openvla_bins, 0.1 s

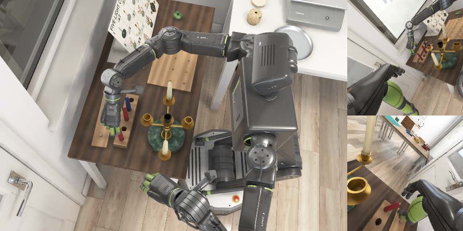R -228 42 1354, -5 41 91, -8 91 -41, 36, tips 15 21 124, 23 73 125, 6 72 125, -10 40 66, -21 39 59. L -28 235 1043, -5 41 91, 76 61 -23, 96, tips 15 12 123, 21 -106 124, 4 -106 125, -13 -107 122, -28 -104 102. Base. Camera 1448, 5 -41 -91

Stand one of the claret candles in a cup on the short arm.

127 131 135 128 128 128 96 128 128 128 128 128 128 128 128 128 128 128 128 128 128 128 128 128 128 128 128 128 255 128 128 128 128 128 128 128 128 128 128 128 128 128 128 128 128 128 128
